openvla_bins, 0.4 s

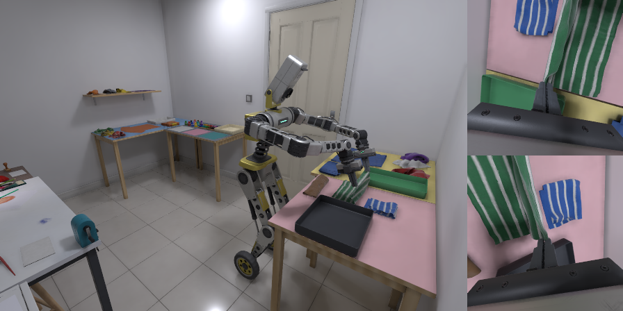R 626 148 1178, 32 94 7, 68 -18 -71, 2. L 793 83 1348, 16 98 -9, -68 17 71, 2. Base. Camera 1429, -2 -94 -34

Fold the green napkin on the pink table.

140 128 117 131 127 132 0 140 128 118 130 128 129 0 128 128 128
